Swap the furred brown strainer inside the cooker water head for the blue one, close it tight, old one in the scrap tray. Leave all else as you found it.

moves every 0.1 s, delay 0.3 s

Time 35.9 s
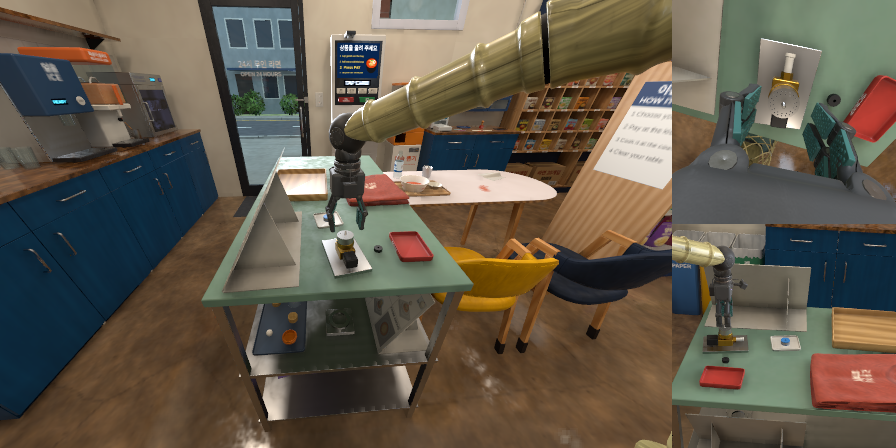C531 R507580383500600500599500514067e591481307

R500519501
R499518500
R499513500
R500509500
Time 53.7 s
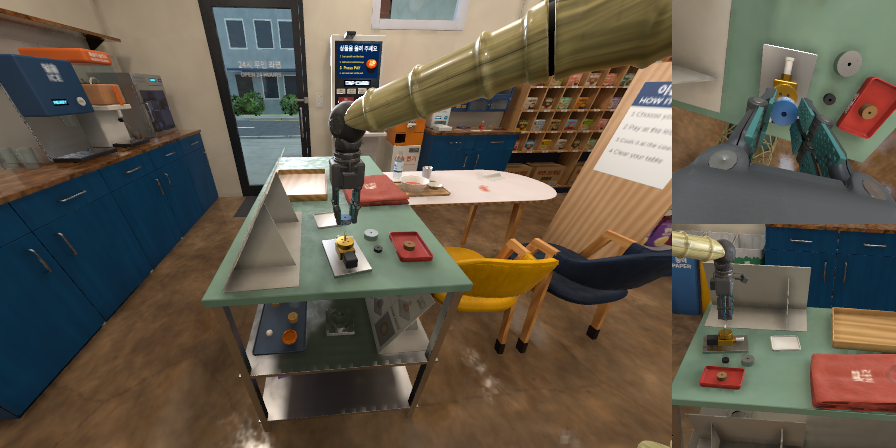C531 R506576384500600500599500514030e591480306

hold
hold
R500501500
R500503500
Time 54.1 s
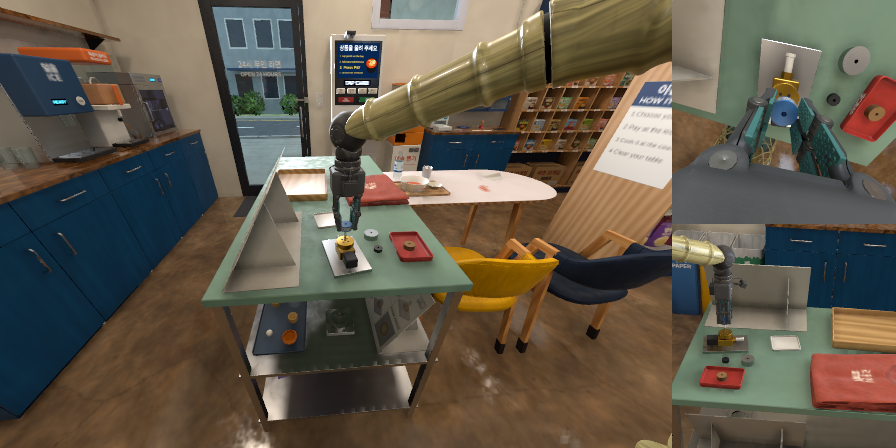C531 R507579383500600500599500514030e591481307

R499504500
R499505500
R500505500
R500506500
R500506500
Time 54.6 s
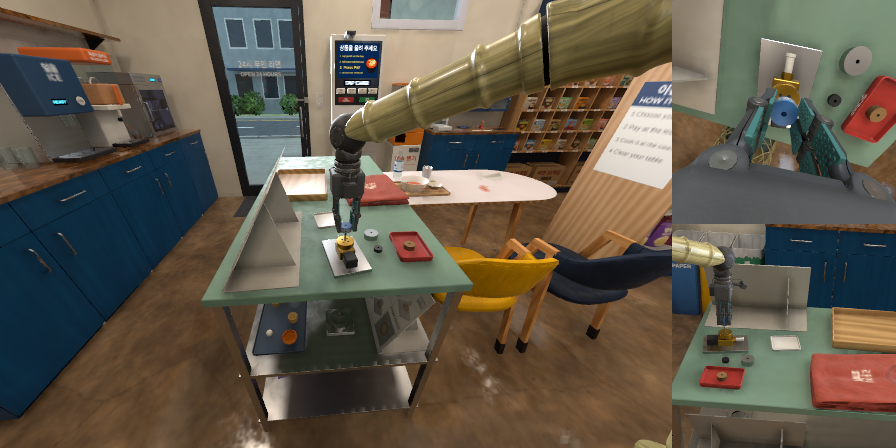C531 R506581383500600500599500514030e591481307

R500505500
R500505500
R500505499
R500506500
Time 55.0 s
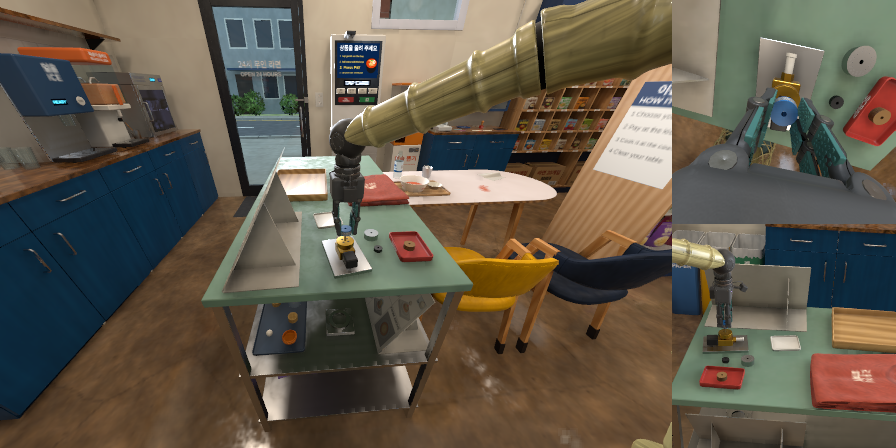C531 R507583383500600500599500514030e591482308

R499505500
R499505500
R500505500
R500506499
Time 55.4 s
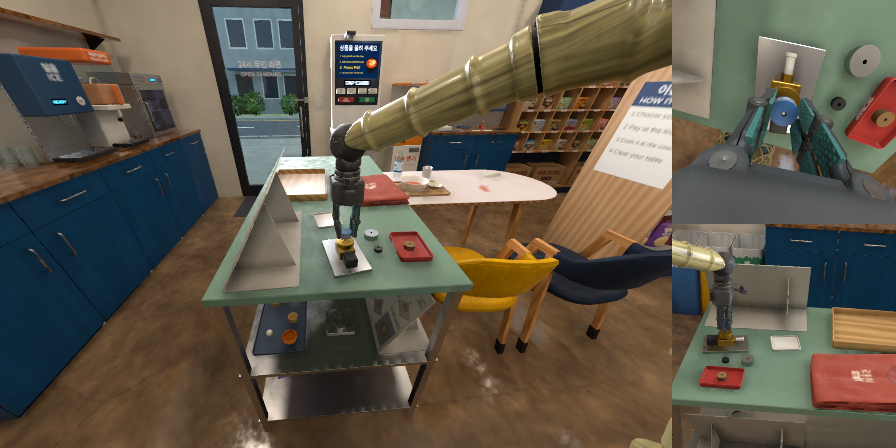C531 R507586383500600500599500514030e590482309

R500506499e502503503
R500505500
R500504500
hold
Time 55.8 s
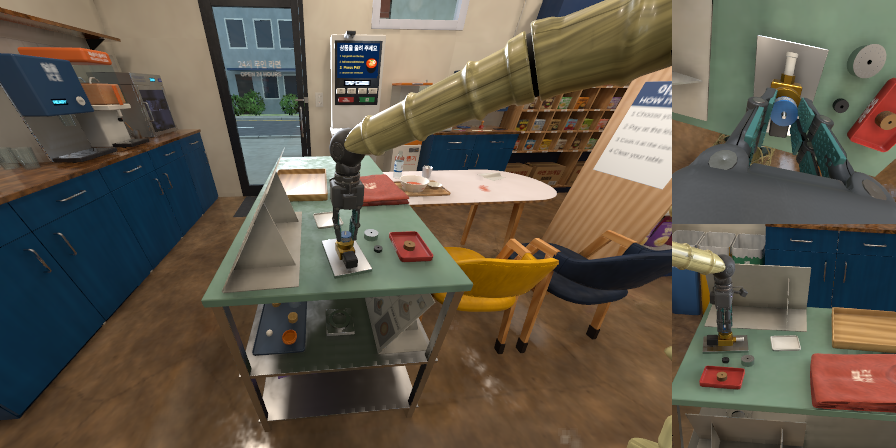C531 R507588383500600500599500514030e590483310

hold
hold
R500500500500500500518
hold
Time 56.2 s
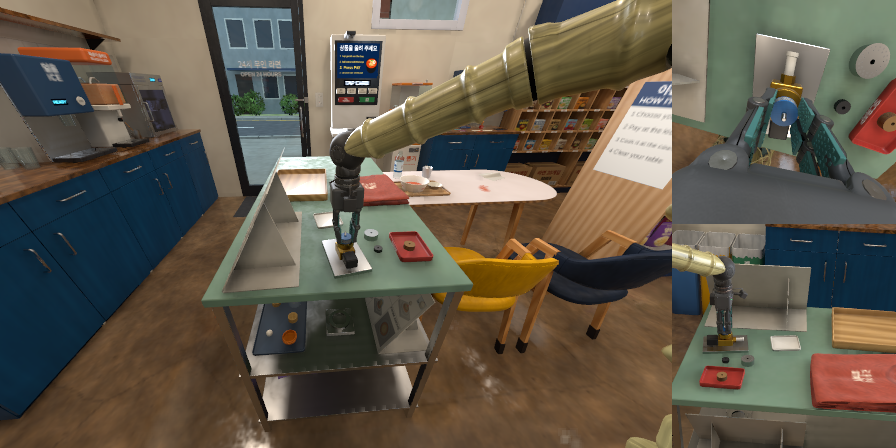C531 R507589383500600500599500514030e590483310

hold
hold
R499499500
R499494500
R500488500
